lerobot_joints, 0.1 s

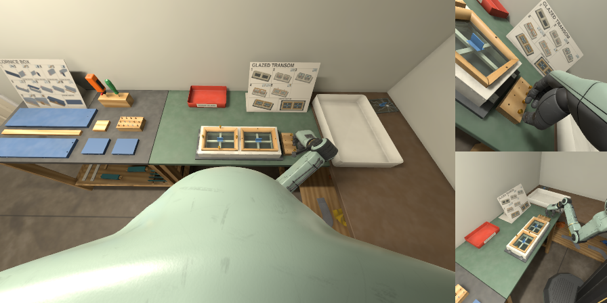R joints 51 16 99 26 -82 -51, 516 -390 80, 7 -17 -98, 100 1 7, 20, tips 19 37 149, 31 76 150, 8 76 150, -13 48 80. Torso joints 693. Base. Head 0 62. Camera 95 0 814, 47 0 -88, 0 -100 0
{"j1.pos": 51.3, "j2.pos": 16.4, "j3.pos": 99.1, "j4.pos": 25.9, "j5.pos": -81.8, "j6.pos": -51.0, "grip.pos": 17, "thumb_x.pos": 18.9, "thumb_y.pos": 36.9, "thumb_z.pos": 149.0, "index_x.pos": 31.0, "index_y.pos": 75.9, "index_z.pos": 149.8, "middle_x.pos": 8.2, "middle_y.pos": 75.9, "middle_z.pos": 149.9, "ring_x.pos": -13.3, "ring_y.pos": 48.2, "ring_z.pos": 79.5, "t1.pos": 692.5, "forward.pos": 0.0, "left.pos": 0.0, "turn_left.pos": 0.0, "pan.pos": 0.0, "tilt.pos": 61.9}

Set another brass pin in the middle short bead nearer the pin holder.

{"j1.pos": 51.4, "j2.pos": 16.0, "j3.pos": 98.6, "j4.pos": 25.9, "j5.pos": -81.0, "j6.pos": -51.4, "grip.pos": 17, "thumb_x.pos": 19.1, "thumb_y.pos": 36.8, "thumb_z.pos": 149.0, "index_x.pos": 30.9, "index_y.pos": 76.0, "index_z.pos": 149.8, "middle_x.pos": 8.2, "middle_y.pos": 76.1, "middle_z.pos": 149.9, "ring_x.pos": -13.4, "ring_y.pos": 48.9, "ring_z.pos": 79.6, "t1.pos": 692.5, "forward.pos": 0.0, "left.pos": 0.0, "turn_left.pos": 0.0, "pan.pos": 0.0, "tilt.pos": 61.9}
